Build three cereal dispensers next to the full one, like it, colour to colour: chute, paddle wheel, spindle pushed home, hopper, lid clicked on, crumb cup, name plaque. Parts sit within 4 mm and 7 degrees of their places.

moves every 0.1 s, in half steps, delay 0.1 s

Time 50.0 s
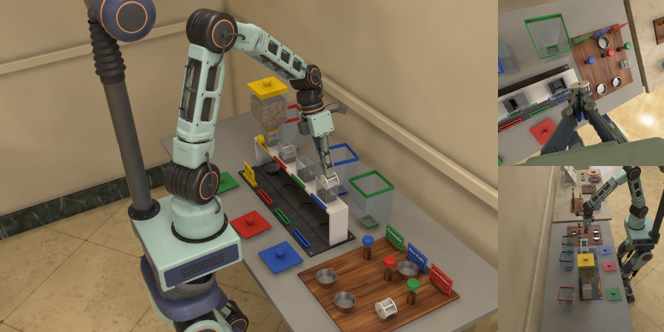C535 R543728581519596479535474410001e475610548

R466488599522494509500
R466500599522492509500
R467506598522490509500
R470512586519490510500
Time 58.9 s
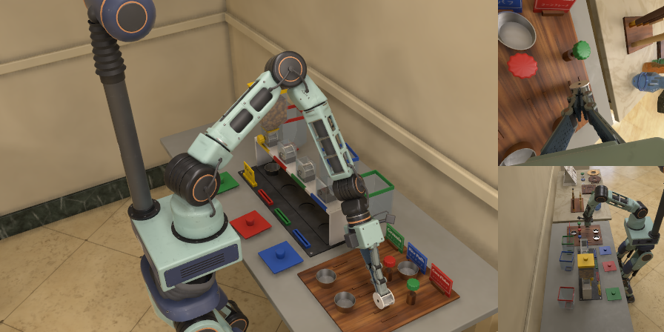C535 R572776510525583450534445424001e513641569

R472444583515506501500
R472444583517506502500
R470442586519504503500
R471442584518502505500
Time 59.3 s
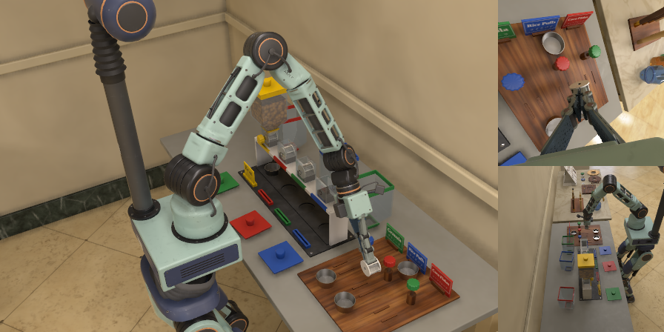C535 R565763529523588460531454417001e501625560

R472442583517502507500
R472444583519502508500
R470442586520500506500
R471442584520498506500
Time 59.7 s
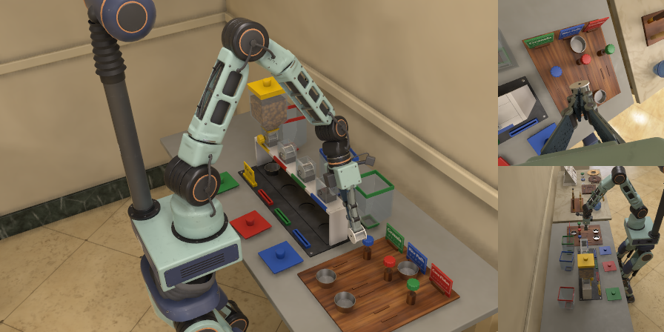C535 R559750547520594472531467411001e491616550

R473442585520496508500
R472442587522494509500
R472444587520492508500
R470444588520490508500
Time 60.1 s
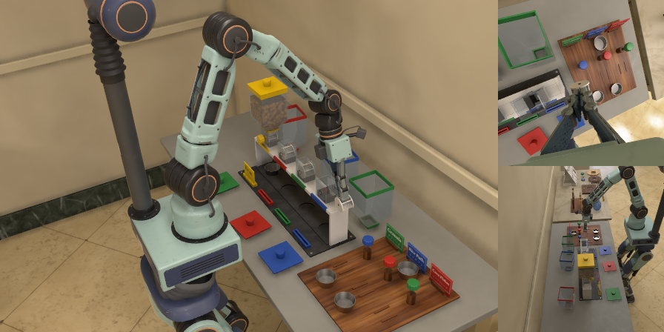C535 R553738566516598487536482409001e482611543

R470448588520490508500
R475464577519488510500
R481482567516490508500
R488512539509494505500
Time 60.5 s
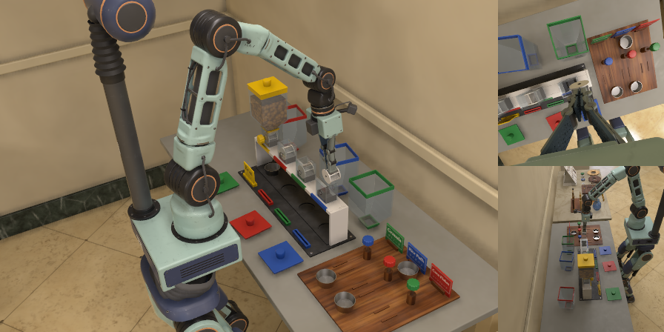C535 R546728583510600501544497410001e479610541

R495530513
R500524500
R501508498503500499500
hold
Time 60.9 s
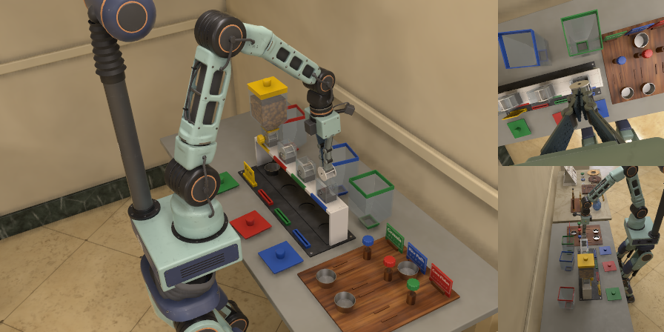C535 R545732587508600504546500411001e481610543

hold
R499506502
R497514501498502499500
R497514501
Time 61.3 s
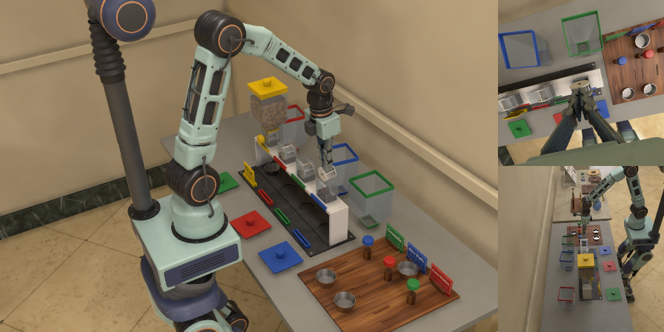C535 R545733587509600505546500411001e482611543

R500510500
R499504497
R496502495
R496500498
